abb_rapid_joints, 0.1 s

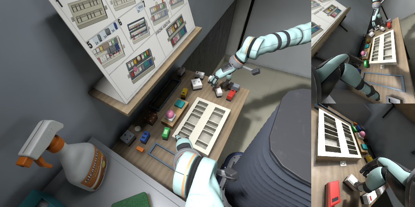R joints 19 47 -39 119 53 -70 38, 392 -156 67, -1 0 -100, 80 61 -1, 29, tips 13 19 104, 18 60 105, 4 61 105. L joints 21 88 -37 135 77 -46 25, 349 253 173, 0 0 -100, -71 71 0, 81, tips 13 10 103, 18 -89 104, 3 -90 105. Torso joints 290. Base. Camera 269 408 671, 43 -44 -79, -82 -56 -14
T_ROB_R: MoveAbsJ [19.1,47.1,-39.4,119.0,53.4,-69.7,37.5], vmax, fine, tool0;
T_ROB_R: g_MoveTo 28.8;
T_ROB_R: Set_thumb [12.6,19.4,104.2];
T_ROB_R: Set_index [17.7,60.4,105.1];
T_ROB_R: Set_middle [3.5,61.1,104.7];
T_ROB_L: MoveAbsJ [20.7,87.5,-37.0,134.5,76.7,-45.9,25.5], vmax, fine, tool0;
T_ROB_L: g_MoveTo 80.6;
T_ROB_L: Set_thumb [12.8,10.3,103.3];
T_ROB_L: Set_index [17.8,-89.0,104.3];
T_ROB_L: Set_middle [3.4,-89.5,105.3];
Set_torso [289.7];
Set_base [0.0,0.0,0.0];

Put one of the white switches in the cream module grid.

T_ROB_R: MoveAbsJ [18.6,46.7,-39.6,118.2,52.4,-68.6,36.7], vmax, fine, tool0;
T_ROB_R: g_MoveTo 30.5;
T_ROB_R: Set_thumb [12.2,17.7,104.7];
T_ROB_R: Set_index [17.7,61.4,105.3];
T_ROB_R: Set_middle [3.5,60.9,104.9];
T_ROB_L: MoveAbsJ [20.7,87.5,-37.0,134.4,76.7,-45.9,25.4], vmax, fine, tool0;
